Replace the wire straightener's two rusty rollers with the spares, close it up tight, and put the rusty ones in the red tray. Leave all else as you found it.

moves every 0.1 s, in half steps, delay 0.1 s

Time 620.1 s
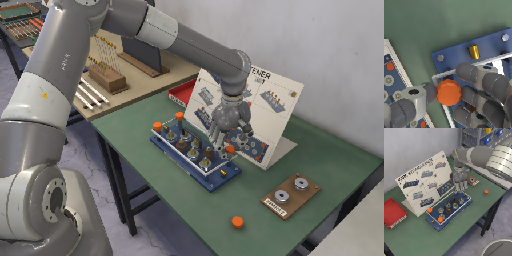C537 R522657435500600500412500452027t500475675i530517676m500525678r470518676e440539410

R498500498500384500500
R500498498500382500500
R500500498500380500500
R500500498500382500500t500510497m500490497
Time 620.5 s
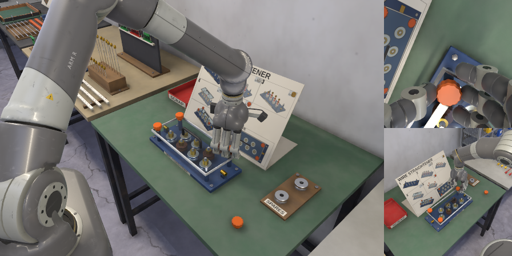C537 R522657435500600500482500402027t500475675i530517676m500525679r470517676e448531403

R500498498500382500500
R500500498500382500500
R500500500500384500500
R502498500502384500500
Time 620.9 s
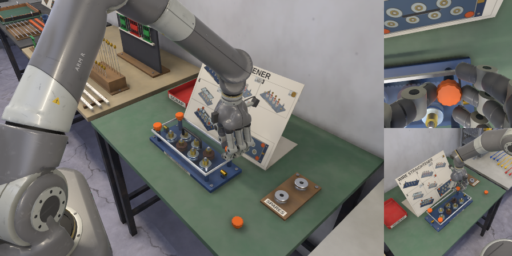C537 R522657435500600499566499425027t500475675i530517676m500526678r470517676e455527395

R502500500502384502500
R502500500500382500500
R502500502500382500500
R500500502500384502500
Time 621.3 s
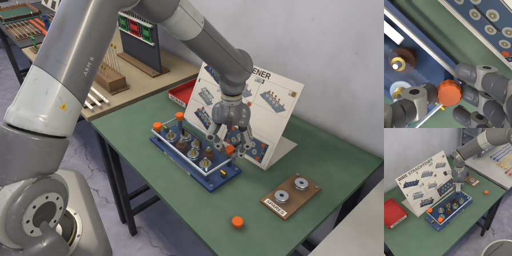C537 R522657434500600500600500505027t500476675i530517676m500526678r470517676e463524388

R500500502500384502500
R500500502500382500500
R500500504500384500500
R500500504500388502500
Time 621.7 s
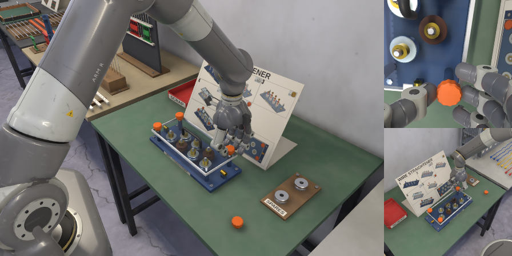C537 R522657434501600500559500581027t500475675i530517676m500525678r470517676e470523381

R498500504500388502500
R498500504500388502500e524502477
R498500504500388502500
R496500502500388502500
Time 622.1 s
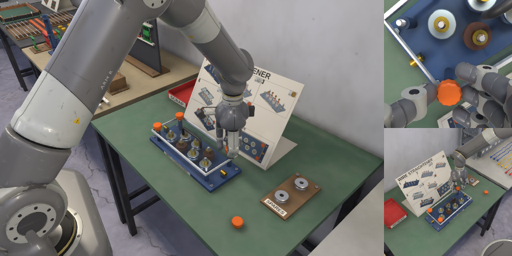C537 R522657434500600500476500597027t500475676i530517676m500525678r470517676e476523376

R496500502500390500500
R496500502500390500500
R496500502500390500500
R496500502500390502500
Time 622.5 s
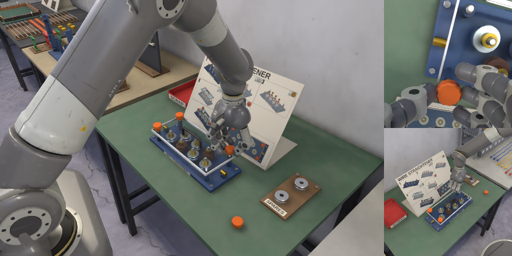C537 R523657435501600500411500546027t500475676i530517676m500525678r470517676e482524370

R496500500498392502500
R494500501500394500500
R496500500500394500500
R496498498500418500500
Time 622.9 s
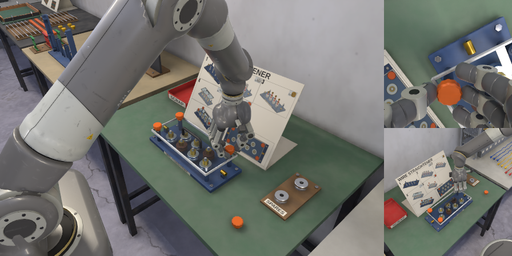C537 R522657435501600500406501466027t500475675i530517676m500525678r470517676e488527365

R498496500500454502500
R498490498500482502500
R498484498500496500500
R500482500
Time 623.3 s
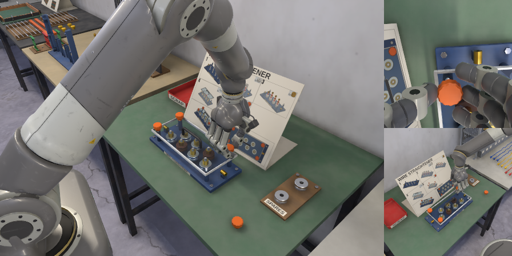C537 R522655435500600500416500447027t500476675i530517676m500526679r470517676e488526363

R500486500
R500490500
Ri500499500m500488496r500499500
hold
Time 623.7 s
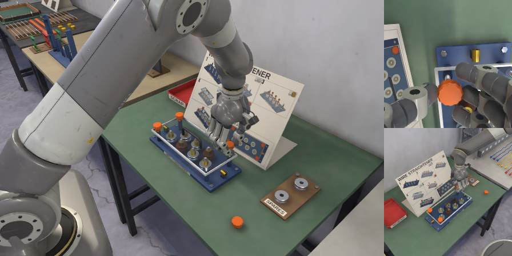C537 R522652435500600500415500447027t500476675i530517676m500526679r470517676e488525362

hold
R513502489500546500500
R524504475500592500500
R531504469500610500500
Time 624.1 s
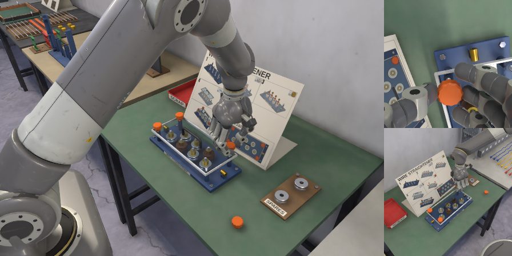C537 R524653432500600500402500479027t500476675i530516676m500526679r470517676e486524363

R531506467500612500500
R531506469500612500500
R527506471500612500500
R525508473500612500500e484496522
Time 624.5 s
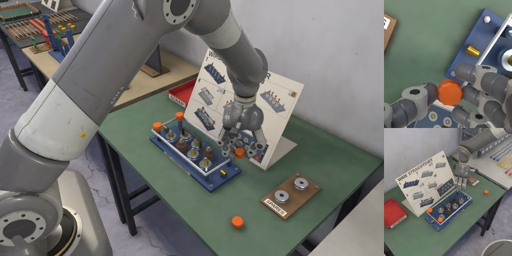C537 R531654426500600500420500560026t500476675i530516676m500526679r470517676e484523365

R522510476500612500500
R518510480498612500500
R514512482498612500500
R513512487500612500500
